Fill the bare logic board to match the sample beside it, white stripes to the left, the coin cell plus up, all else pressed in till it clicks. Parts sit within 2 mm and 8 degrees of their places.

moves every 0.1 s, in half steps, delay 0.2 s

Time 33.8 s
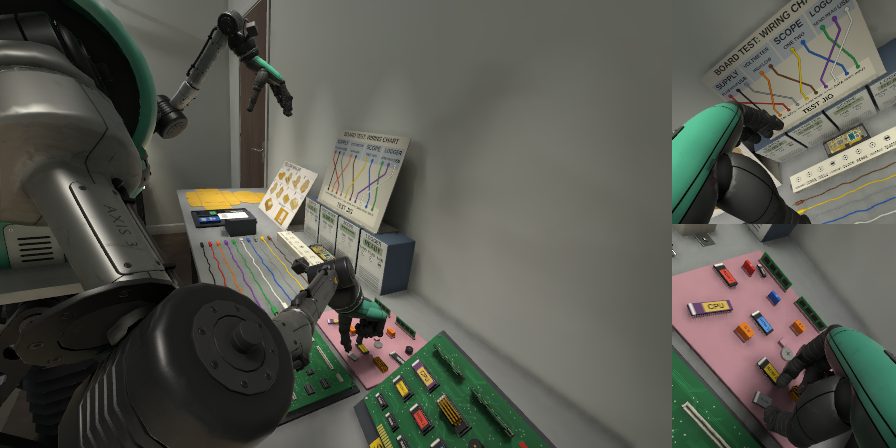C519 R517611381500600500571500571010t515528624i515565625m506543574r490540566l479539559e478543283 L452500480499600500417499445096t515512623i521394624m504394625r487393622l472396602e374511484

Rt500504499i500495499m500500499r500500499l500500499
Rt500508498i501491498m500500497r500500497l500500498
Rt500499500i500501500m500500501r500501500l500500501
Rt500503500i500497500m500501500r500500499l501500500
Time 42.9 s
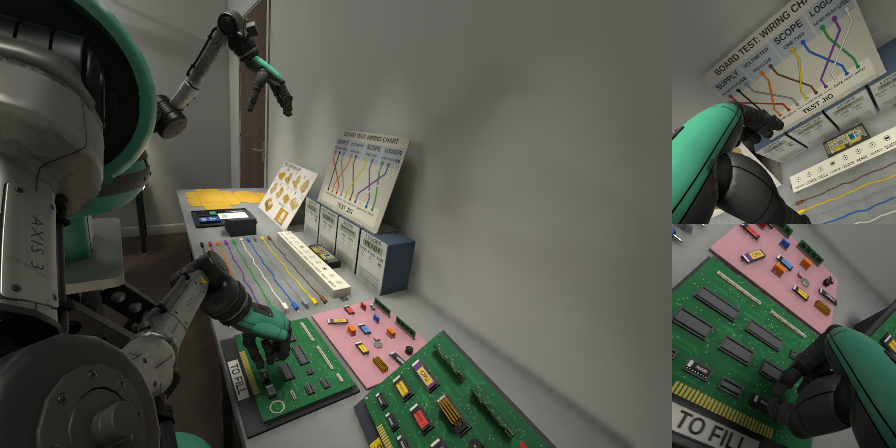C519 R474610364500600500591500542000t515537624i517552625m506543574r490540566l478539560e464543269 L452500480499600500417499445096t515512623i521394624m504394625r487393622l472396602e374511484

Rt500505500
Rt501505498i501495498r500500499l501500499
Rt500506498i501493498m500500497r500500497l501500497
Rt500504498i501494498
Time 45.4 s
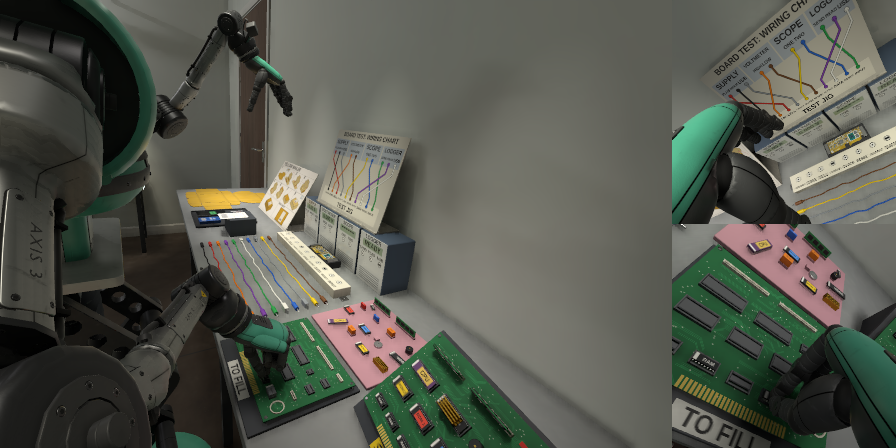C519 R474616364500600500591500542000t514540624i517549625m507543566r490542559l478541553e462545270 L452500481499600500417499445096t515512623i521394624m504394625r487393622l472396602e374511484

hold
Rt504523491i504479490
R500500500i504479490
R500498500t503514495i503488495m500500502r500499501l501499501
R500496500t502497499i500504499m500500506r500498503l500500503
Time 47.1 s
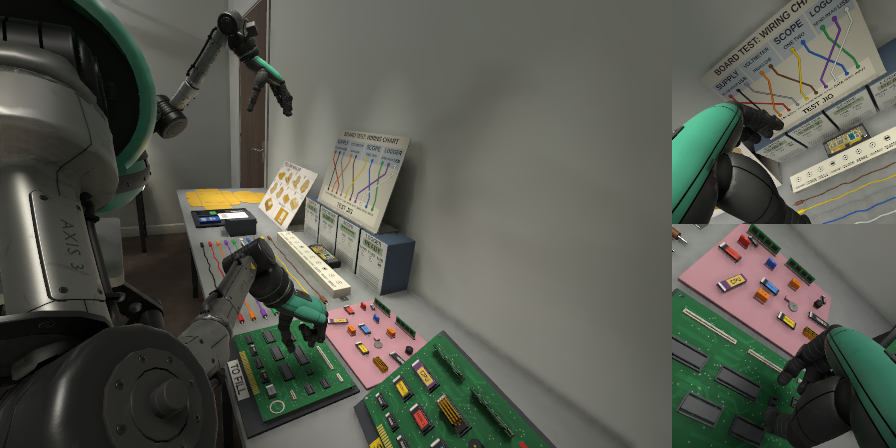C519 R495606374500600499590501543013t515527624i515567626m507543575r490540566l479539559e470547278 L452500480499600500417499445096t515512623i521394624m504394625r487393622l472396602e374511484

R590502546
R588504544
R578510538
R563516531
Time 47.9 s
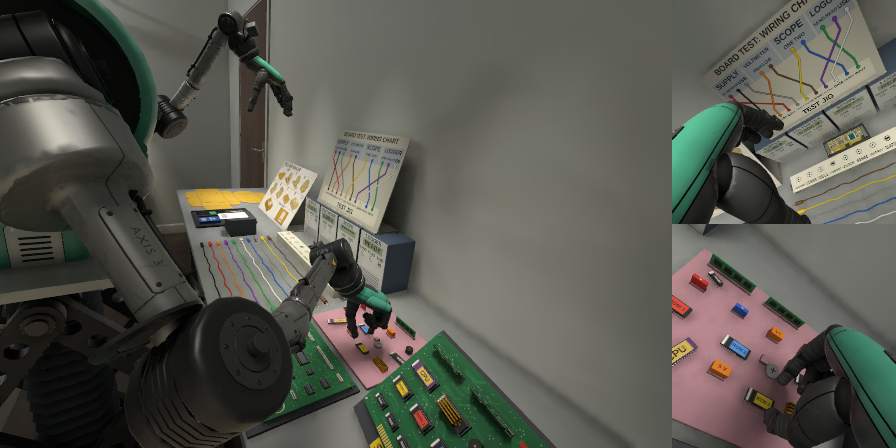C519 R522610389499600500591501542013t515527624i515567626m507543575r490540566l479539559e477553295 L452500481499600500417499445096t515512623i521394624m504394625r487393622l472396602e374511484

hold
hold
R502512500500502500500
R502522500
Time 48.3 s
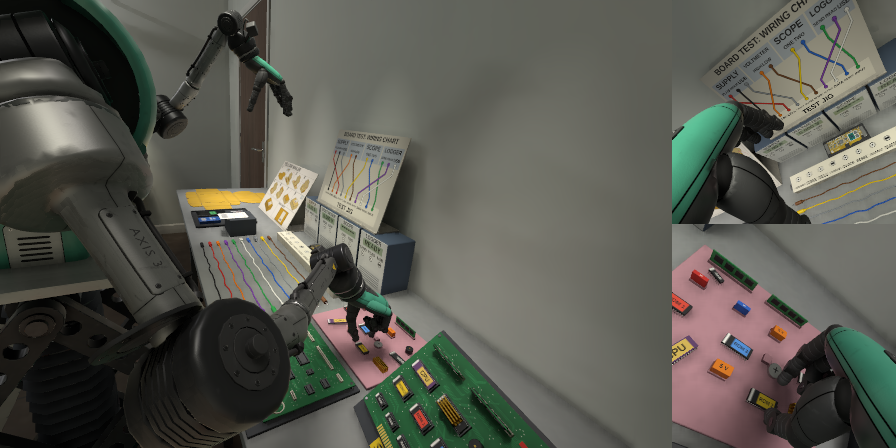C519 R523612389500600500591500542013t515527624i515567626m507543575r490540566l479539559e476554296 L452500480499600500417499445096t515512623i521394624m504394625r487393622l472396602e374511484

R500530500500502498500
R500528500
R500524500
R500516500
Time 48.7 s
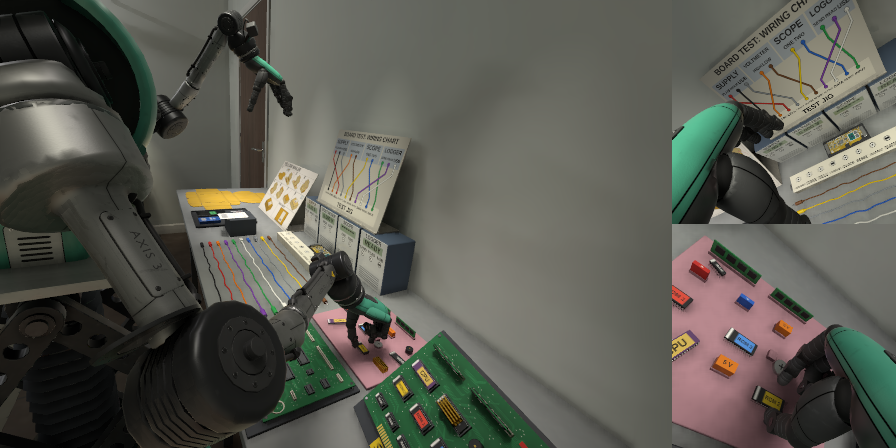C519 R523617389500600500591500541013t515527624i515567626m507543575r490540566l479539559e475555297 L452500480499600500417499445096t515512623i521394624m504394625r487393622l472396602e374511484

R500510498
hold
Ri500501500
hold
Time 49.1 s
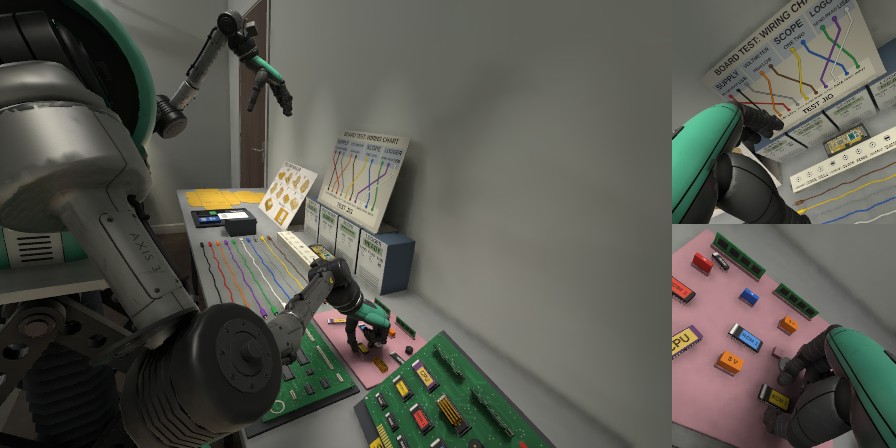C519 R523619390501600500591499541013t515527624i515567626m507543575r490540566l479539559e474556298 L452500480500600500417499445096t515512623i521394624m504394625r487393622l472396602e374511484

Rt500502501i500496500
Rt500504500i500495500
R498504498498500502500i500495500
Rt501506500i501493500
Ri501494500
Rt500504500i501493499
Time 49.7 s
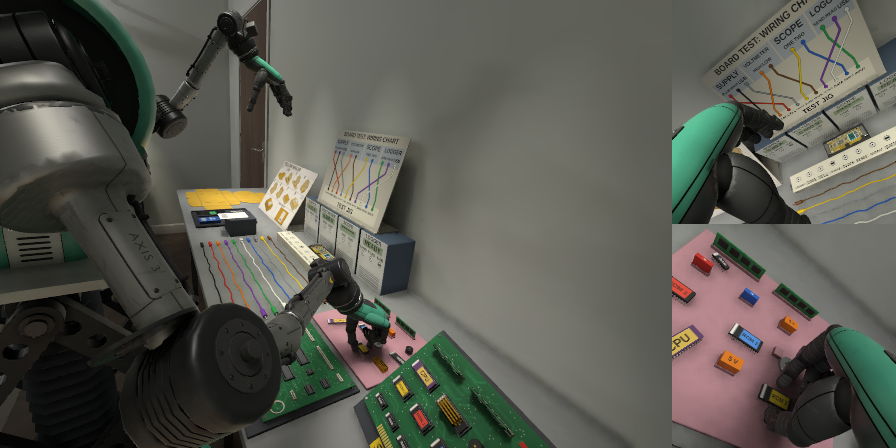C519 R523619390501600500591499541009t515530624i515564626m507543575r490540566l479539559e475556298 L452500480499600500417499445096t515512623i521394624m504394625r487393622l472396602e374511484

Rt500505500i501492499
Rt500501500i501496499
Rt500501499m500500499r500500499
Rm500500498l500500499
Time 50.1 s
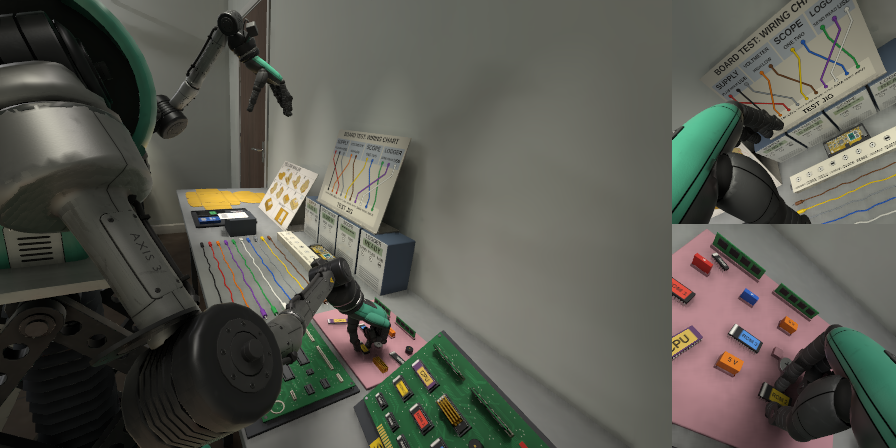C519 R523619390501600500591499541003t515533625i516559626m507543575r490540566l479539559e475556298 L452500480499600500417499445096t515512623i521394624m504394625r487393622l472396602e374511484

R500502498i500497499
Rr500500499
hold
hold
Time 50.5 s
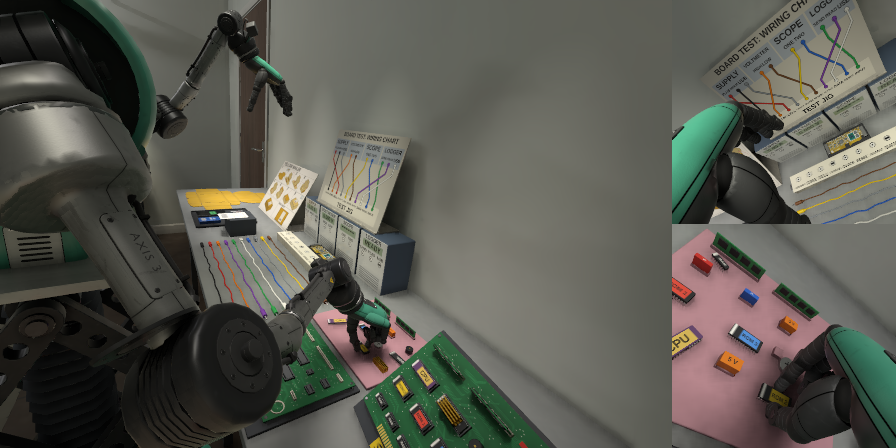C519 R523619390500600500591500541004t515532624i516559626m507543573r490540565l479539559e475556298 L452500480499600500417499445096t515512623i521394624m504394625r487393622l472396602e374511484

R500500498
R498492498
R498480498
R492462501e510486490
R480448504
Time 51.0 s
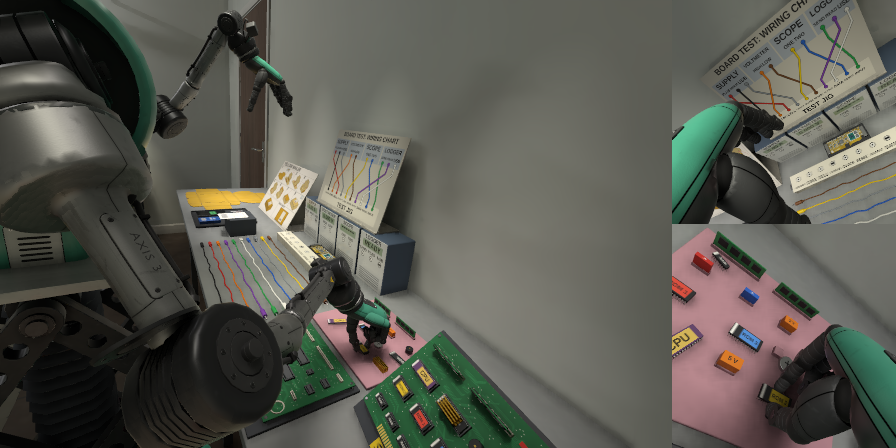C519 R523618389500600500591500541004t515532624i516559626m507543573r490540565l479539558e475555298 L452500480499600500417499445096t515512623i521394624m504394625r487393622l472396602e374511484

R450450505
R420462505
R398476507500498500500
R390488509
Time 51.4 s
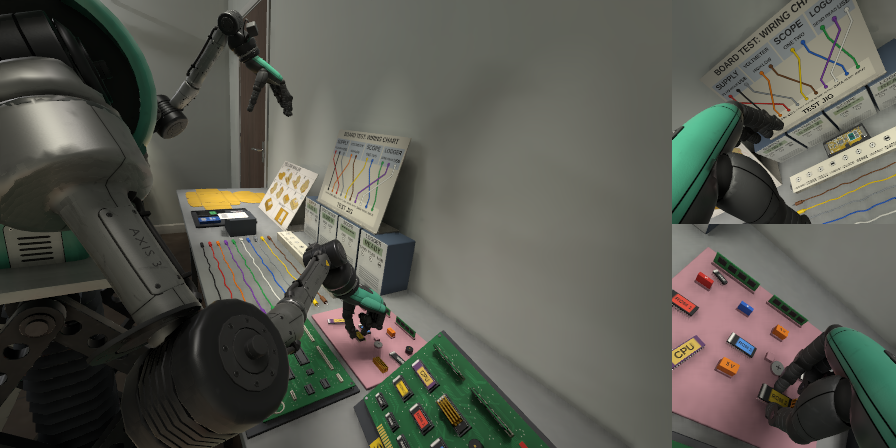C519 R516608390500600500591500541004t515532624i516559626m507543573r490540565l479539558e475554295 L452500480499600500417499445096t515512623i521394624m504394625r487393622l472396602e374511484

R386496511
R386502509e471524508
R390506509
R398512507498498502500
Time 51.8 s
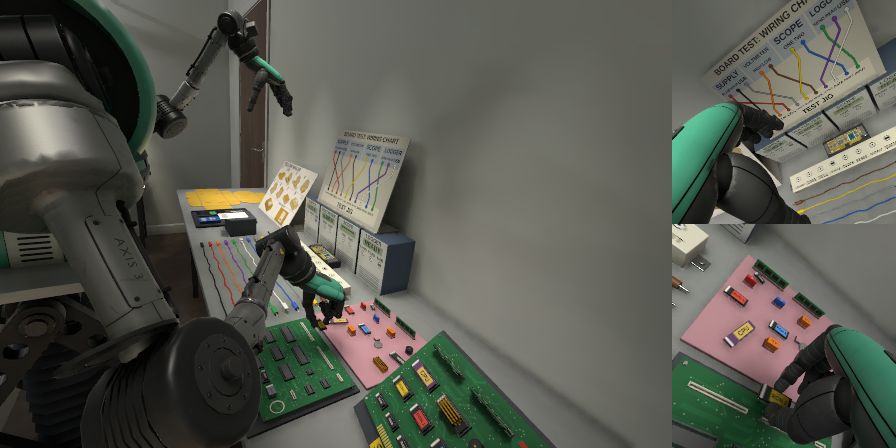C519 R496606391501600500591499541004t515532624i516559626m507543573r490540565l479539558e470557294 L452500480499600500417499445096t515512623i521394624m504394625r487393622l472396602e374511484

R416526506
R442534503500498500500
R470534502
R488528500
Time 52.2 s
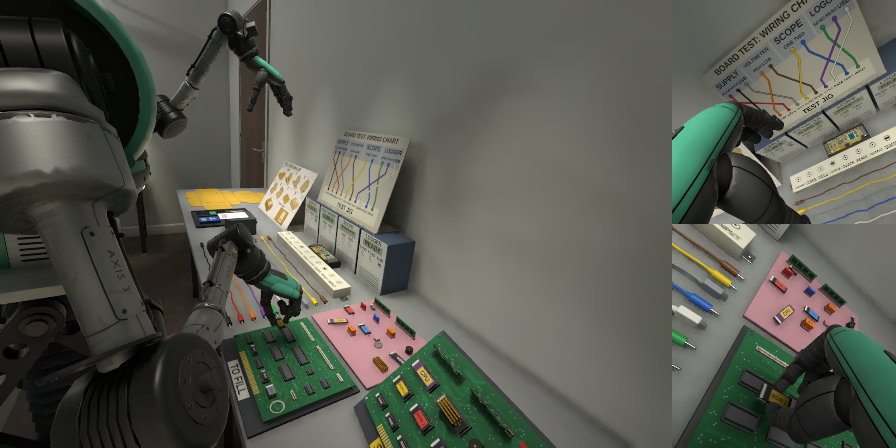C519 R473610392500600500591500542004t515532624i516559626m507543573r490540565l479539558e462563296 L452500480499600500417499445096t515512623i521394624m504394625r487393622l472396602e374511484

R498518500
hold
hold
hold
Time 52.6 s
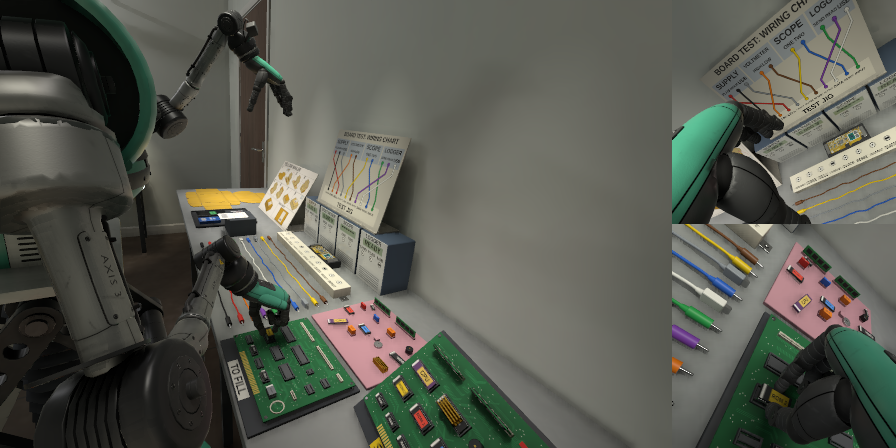C519 R470615392500600500590500543004t515532624i516559626m507543573r490540565l479539558e460564296 L452500480499600500417499445096t515512623i521394624m504394625r487393622l472396602e374511484

R498500498
R498502498
R500506498
R504508499
hold
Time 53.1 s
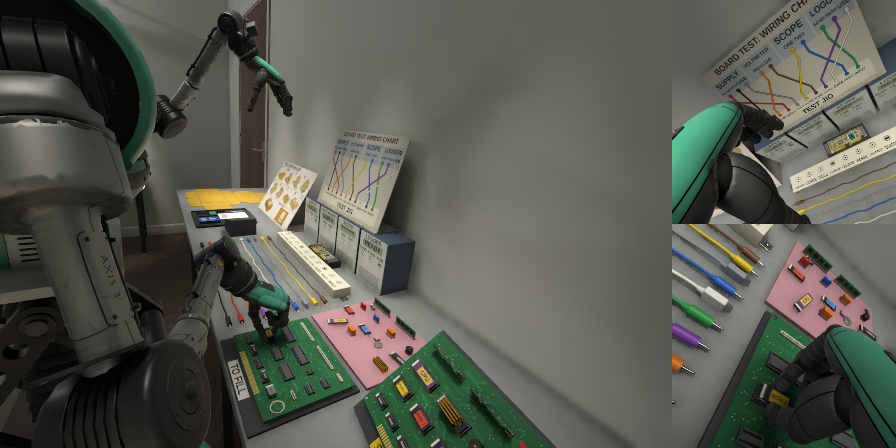C519 R470615392500600500591500543004t515532624i516559626m507543573r490540565l479539558e460564296 L452500480499600500417499445096t515512623i521394624m504394625r487393622l472396602e374511484

hold
hold
R500500498t501507498i501495498m500500499
R500502498t502513496i502489496m500500497r500501498l500500498
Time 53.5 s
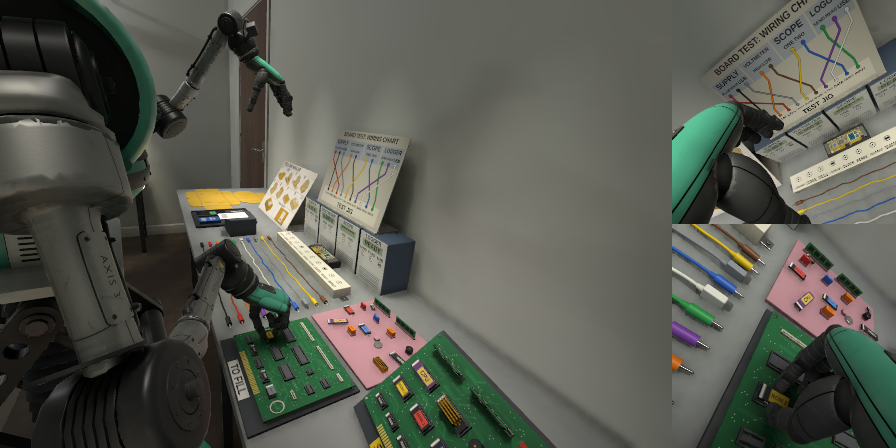C519 R471616392500600500591500543004t515532624i516558626m507543573r490540565l479539558e460564296 L452500481499600500417499445096t515512623i521394624m504394625r487393622l472396602e374511484

R500504500t503519494i503484494r500500497
R500506500t502518494m500500497l501500497
R500508500m500500497r500500497
R500510500t501514496i501488496m500500497r500500497l501501498
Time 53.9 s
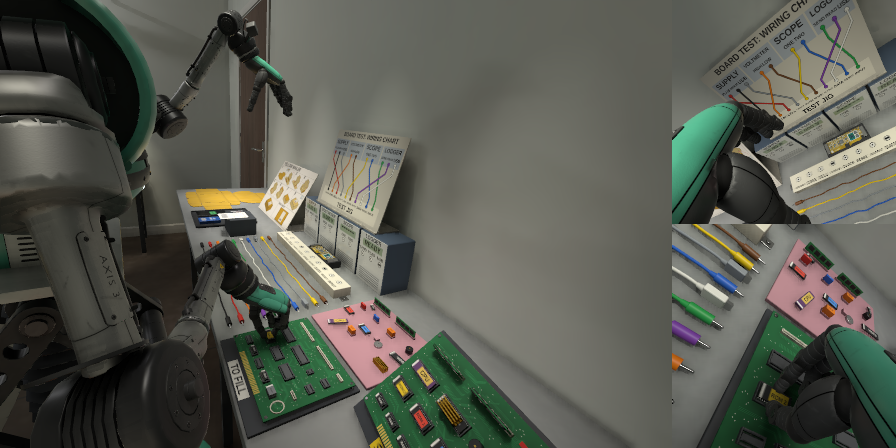C519 R471616392500600500591500543001t516534624i516557625m507544570r490540563l479539557e460564296 L452500480499600500417499445096t515512623i521394624m504394625r487393622l472396602e374511484

Rt501507498i500494498m500500497l500500498
Rr499501499l500501499
hold
Rt502511497i501493498m500500501
Rt502509498i501495499m500500501
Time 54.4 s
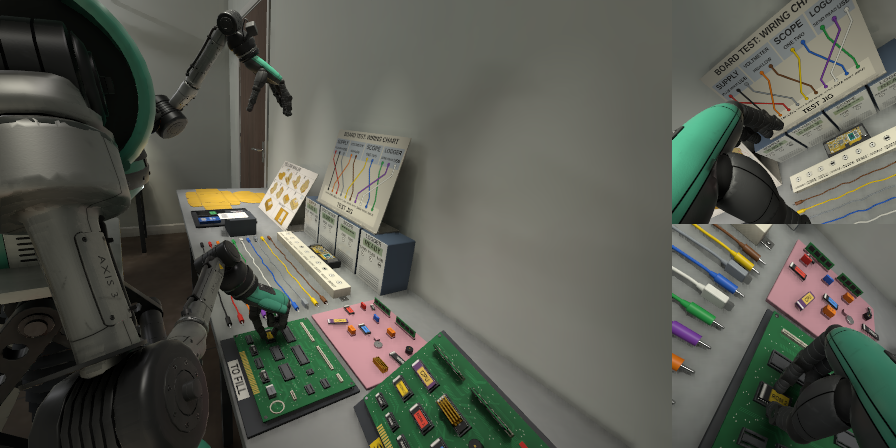C519 R471617392501600500591499543003t515532624i516557625m507544566r490541560l479540554e460564296 L452500480500600500417499445096t515512623i521394624m504394625r487393622l472396602e374511484

R500506498t500503500i500498500m500500501
R500502498t500499500i500501500m500500499
R500500498t500498500
R500496498t500498500i500502500
R500488498t500497500i500502500
R500476500t500494500i499508500m500500501r500499501l500499501e511496504
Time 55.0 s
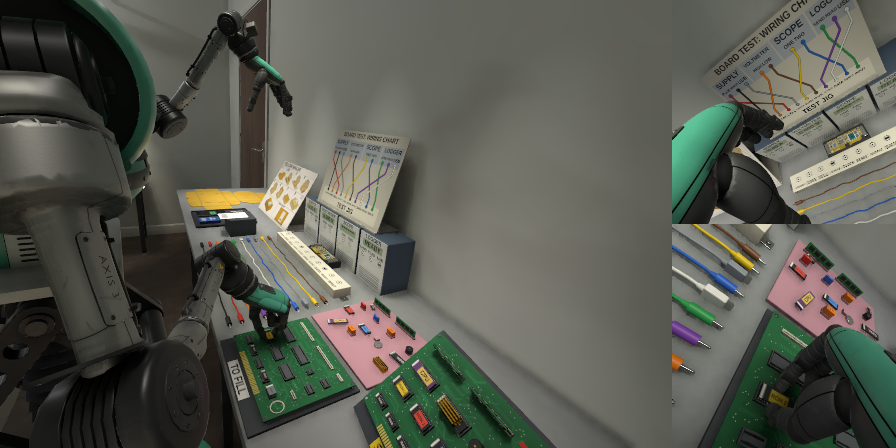C519 R471616392500600500591500543005t515531624i516558625m507544566r490541560l479541554e460564295 L452500481499600500417499445096t515512623i521394624m504394625r487393622l472396602e374511484

R512464510500502500500t500496500m500501503r500499503
R528458521m500501504r500499505l500500502
R554464537m499501504r500500504l500500502
R575474551500502500500i500501500r500501503
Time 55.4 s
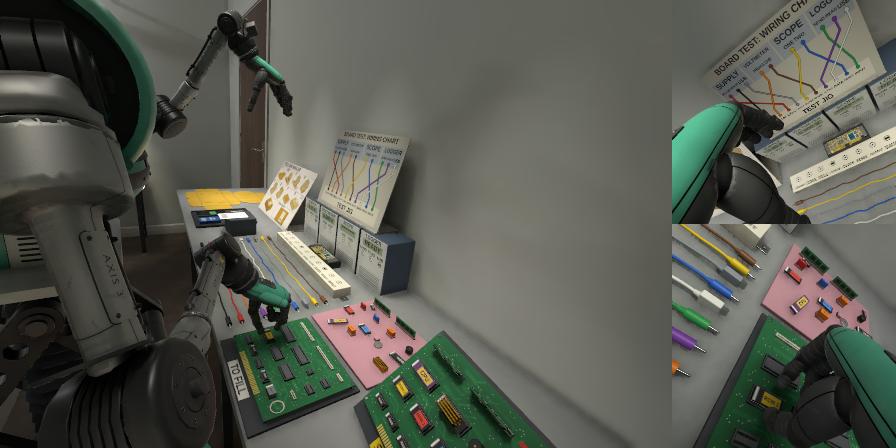C519 R471612393500600500591500542013t515526624i515564625m507544567r490540561l478540555e462564296 L452500480499600500417499445096t515512623i521394624m504394625r487393622l472396602e374511484

R586484559m499500502r500500502l500500502
R591492562500502500500m500500502e532494563
R591496562500504500500r500500501l500500502e533490565
R591498562m500500502
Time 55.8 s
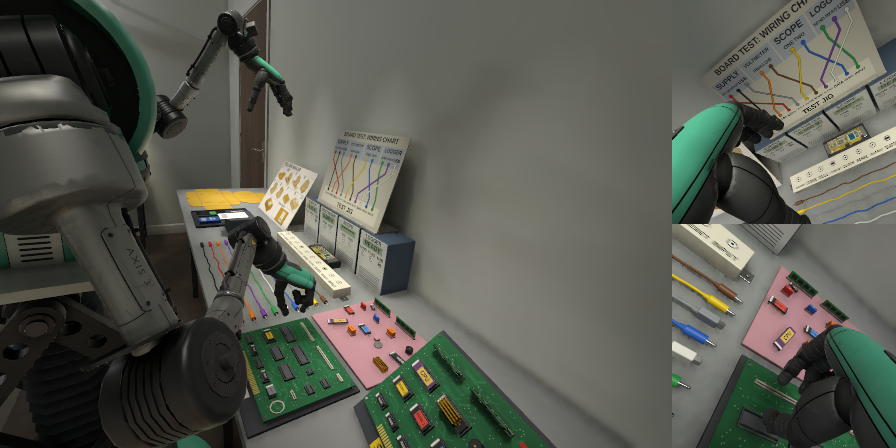C519 R487606404500600500591500541015t515526624i515567626m506545571r490540565l478540557e468564309 L452500480499600500417499445096t515512623i521394624m504394625r487393622l472396602e374511484

R591502560502502500500l501500501
R590504558502502500500m500499501
R579510552m500499501l501499501
R563514543502502498500
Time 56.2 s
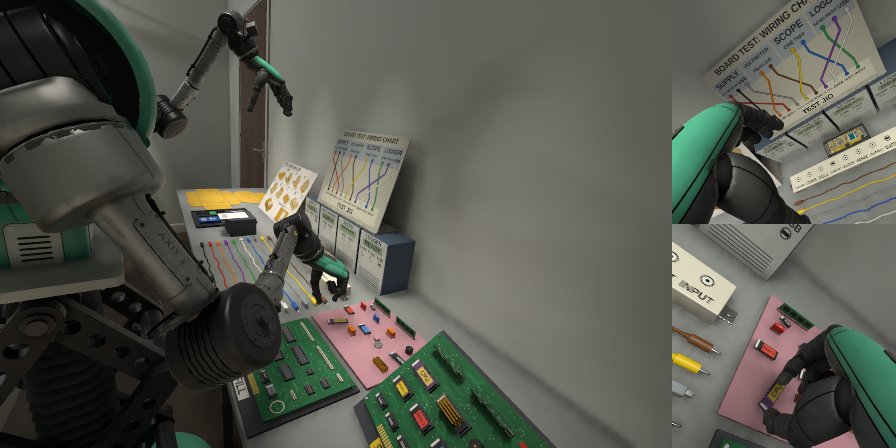C519 R504606416499600499592501539015t515526624i515567626m506544573r490540566l478540559e472562320 L452500480499600500417499445096t515512623i521394624m504394625r487393622l472396602e374511484

R539522525502502498500
R519526513
R507520503
hold
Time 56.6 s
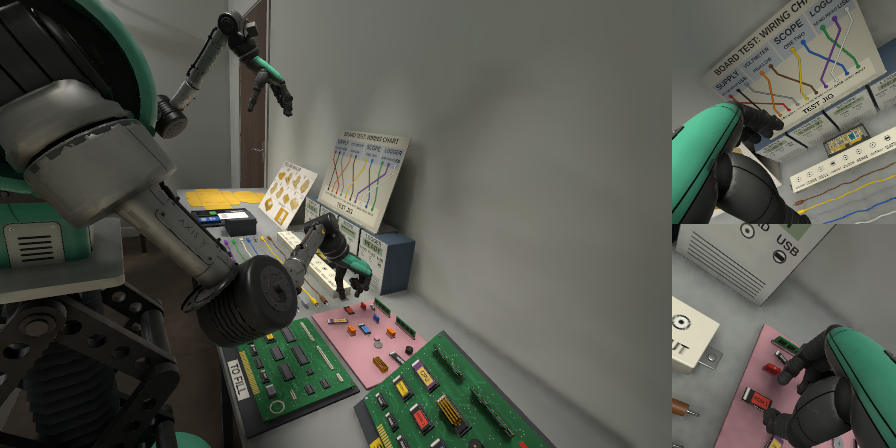C519 R518610426499600499592501538014t515526624i515567626m506543574r490540566l479539560e474559332 L452500481499600500417499445096t515512623i521394624m504394625r487393622l472396602e374511484

hold
hold
R498512498
R496522499
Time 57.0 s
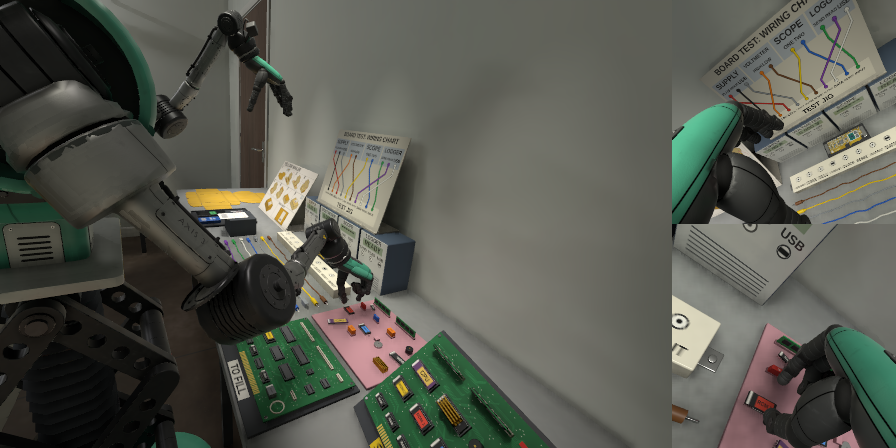C519 R518612426500600500592500538014t515526624i515567626m506543574r490540566l479539560e474559332 L452500480499600500417499445096t515512623i521394624m504394625r487393622l472396602e374511484

R496530499
R500528500e498500502
R500524498e500498502
R500516498e500500502
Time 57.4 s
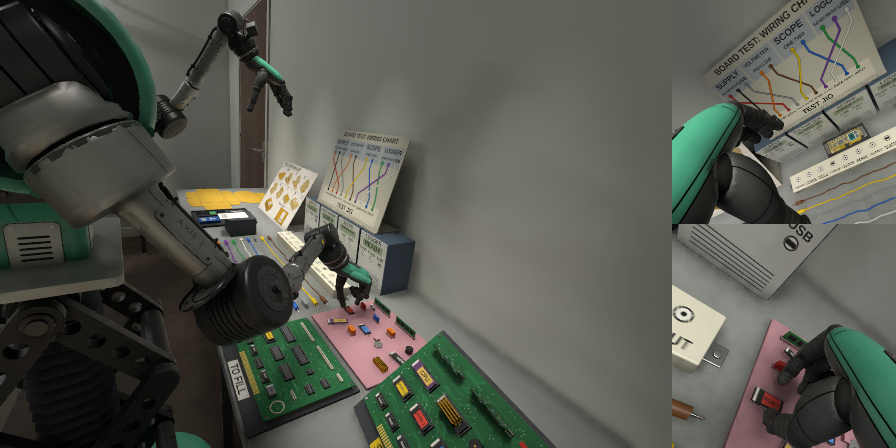C519 R517616426500600500592500538014t515526624i515567626m506543574r490540566l479539560e473560333 L452500481499600500417499445096t515512623i521394624m504394625r487393622l472396602e374511484

R500510500
hold
hold
hold
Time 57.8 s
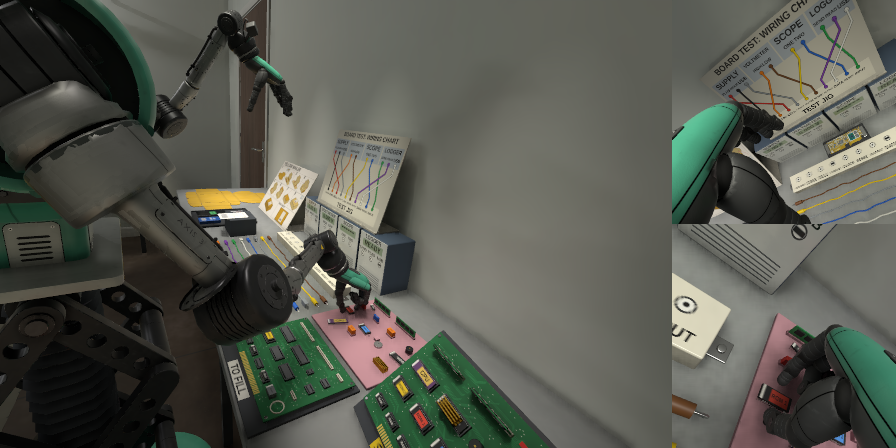C519 R518619426501600500592499538014t515526624i515567625m506543574r490540566l479539560e473560333 L452500480500600500417499445096t515512623i521394624m504394625r487393622l472396602e374511484

R498504498i500501500
hold
hold
R500502500t501501500
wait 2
Rt500505500i500496500
hold
Ri500496500
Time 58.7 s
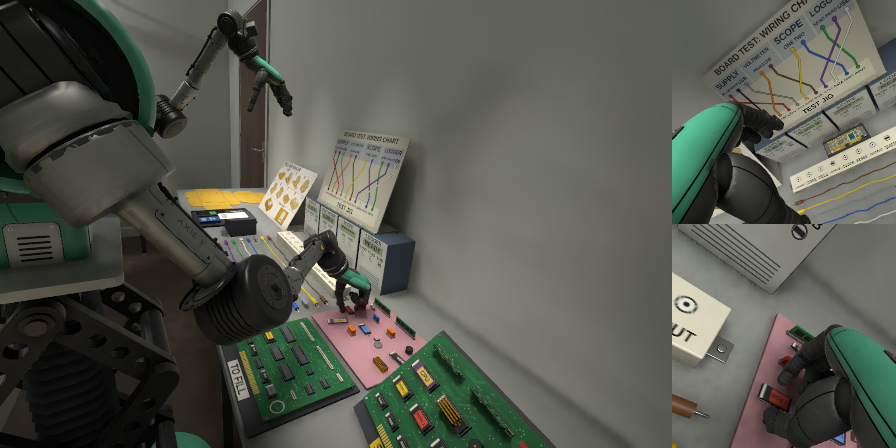C519 R518619426500600500592500538013t515527624i515567625m506543574r490540566l479539560e473560333 L452500480499600500417499445096t515512623i521394624m504394625r487393622l472396602e374511484

Rt500504500i501495500
Rt500504500i501495500
R498504498i501495500
Rt499504500i500494500
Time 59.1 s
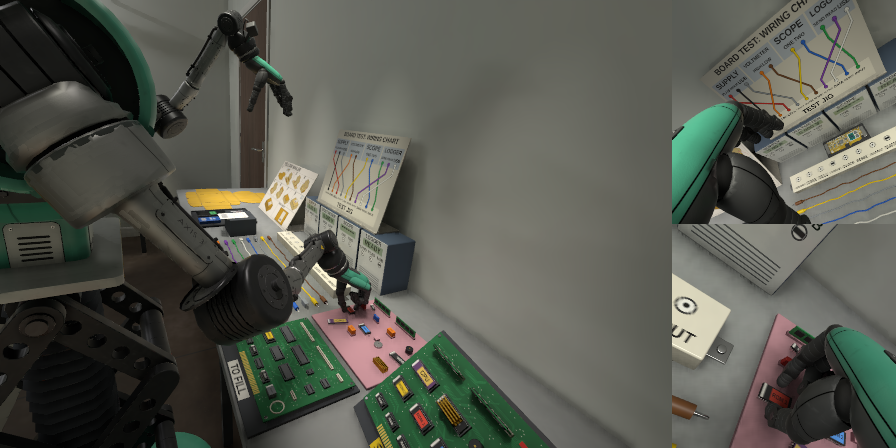C519 R518619426500600500592500538006t515532624i515564626m506543574r490540566l479539560e473560333 L452500480499600500417499445096t515512623i521394624m504394625r487393622l472396602e374511484

Rt500499500i500496500
Rt500500499i500497499r500500499l500500499
Rm500500499
Ri500499499
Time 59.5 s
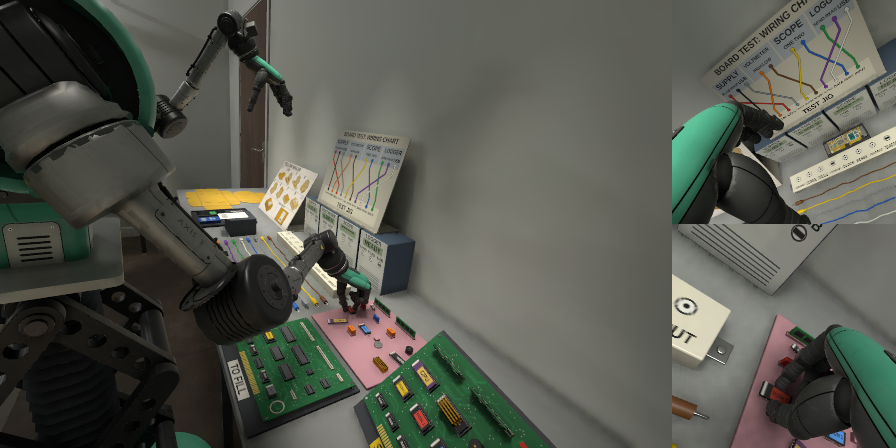C519 R518618426501600500592499538003t515534625i515561626m506543574r490540566l479539560e473560333 L452500480499600500417499445096t515512623i521394624m504394625r487393622l472396602e374511484

R500502498r500500499l500500499
Rm500500499
hold
hold
